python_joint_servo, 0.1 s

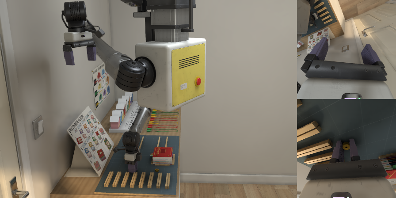R joints 52 8 -120 96 44 -67 -94, 251 20 24, 0 0 -100, 38 -92 0, 19. L joints 113 -12 46 137 36 101 40, 140 391 671, -3 -1 -100, -1 100 -1, 94. Torso joints 652. Base. Camera -829 1178 855, 61 -74 -27, -78 -63 -3
right.servo_j([0.899, 0.145, -2.088, 1.684, 0.762, -1.171, -1.636])
right.gripper.move(0.019)
left.servo_j([1.971, -0.215, 0.796, 2.394, 0.628, 1.759, 0.702])
left.gripper.move(0.094)
torso.move(0.652)
base.move(0.000, 0.000, 0.000)

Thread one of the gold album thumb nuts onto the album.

right.servo_j([0.926, 0.158, -2.100, 1.729, 0.768, -1.179, -1.665])
right.gripper.move(0.000)
left.servo_j([1.971, -0.216, 0.796, 2.394, 0.628, 1.759, 0.702])
